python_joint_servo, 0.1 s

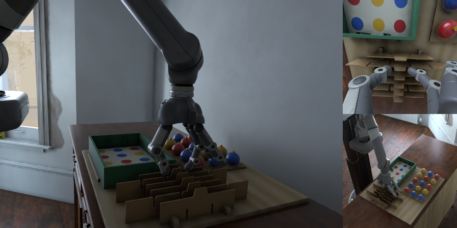R joints 29 35 -1 104 -12 48 -44, 533 -270 1039, 0 0 -100, 100 1 0, 42, tips 0 -34 176, 30 119 162, 0 31 178, -30 119 162. Torso joints 904. Base. Camera 261 -821 1277, 40 90 -17, 91 -40 5
arm.servo_j([0.508, 0.612, -0.016, 1.807, -0.202, 0.840, -0.764])
arm.gripper.move(0.042)
arm.move_thumb(0.000, -0.034, 0.176)
arm.move_index(0.030, 0.119, 0.162)
arm.move_middle(0.000, 0.031, 0.178)
arm.move_ring(-0.030, 0.119, 0.162)
torso.move(0.904)
base.move(0.000, 0.000, 0.000)

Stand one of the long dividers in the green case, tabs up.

arm.servo_j([0.509, 0.617, -0.015, 1.808, -0.199, 0.830, -0.762])
arm.move_index(0.030, 0.122, 0.159)
arm.move_ring(-0.030, 0.123, 0.158)
